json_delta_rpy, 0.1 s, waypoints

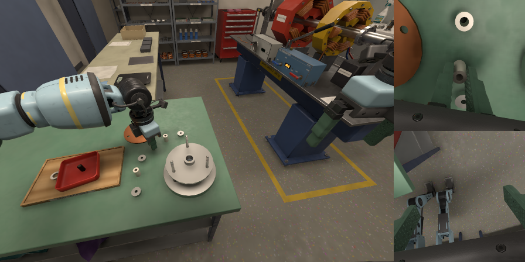R 376 -300 231, -1 0 -100, 0 -100 0, 110. L 546 151 31, 0 0 -100, -80 -60 0, 16. Base. Camera 189 -3 449, 71 -2 -70, -3 -100 0

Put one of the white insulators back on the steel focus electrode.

{"right": {"position": {"x": -0.2, "y": -0.1, "z": 0.2}, "rotation": {"roll": 0.0, "pitch": -0.3, "yaw": 0.0}}, "left": {"position": {"x": -0.4, "y": -1.8, "z": 75.0}, "rotation": {"roll": 0.0, "pitch": -0.1, "yaw": -0.3}, "grip": 0.00}, "base": {"forward": -0.2, "left": -0.1, "turn_left": 0.0}}
